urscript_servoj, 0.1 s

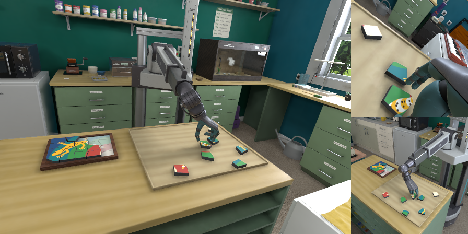R joints -19 78 136 37 -80 -96, 572 292 50, 0 -1 -100, -30 95 -1, 58, tips 15 11 122, 23 84 123, 7 84 123, -8 32 78, -18 32 70. Torso joints 703. Base. Camera 1405 137 490, -92 0 -38, -4 100 9
servoj([-0.3236, 1.3553, 0.136, 0.6475, -1.3903, -1.6787])
rq_move(97)
set_thumb([0.015, 0.011, 0.122])
set_index([0.023, 0.084, 0.123])
set_middle([0.007, 0.084, 0.123])
set_ring([-0.008, 0.032, 0.078])
set_little([-0.018, 0.032, 0.070])
set_torso([0.703])
set_base([0.000, 0.000, 0.0000])

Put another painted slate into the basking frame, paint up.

servoj([-0.3218, 1.3485, 0.138, 0.6559, -1.3864, -1.6861])
rq_move(96)
set_thumb([0.015, 0.010, 0.122])
set_ring([-0.008, 0.031, 0.077])
set_little([-0.018, 0.033, 0.071])
